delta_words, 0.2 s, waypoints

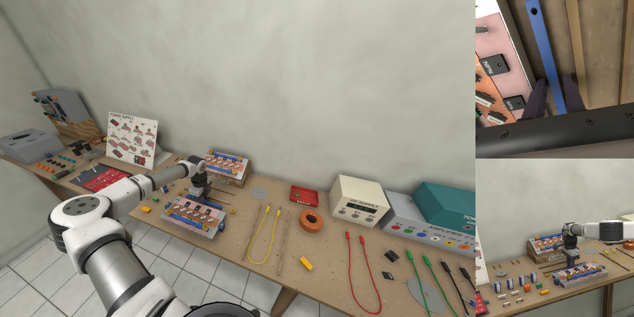R -166 620 503, 0 100 0, 38 0 93, 26. Base. Camera 637, 0 59 81, 100 0 0

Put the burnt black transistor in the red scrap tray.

R up 37 cw 2 open 4 B500500500
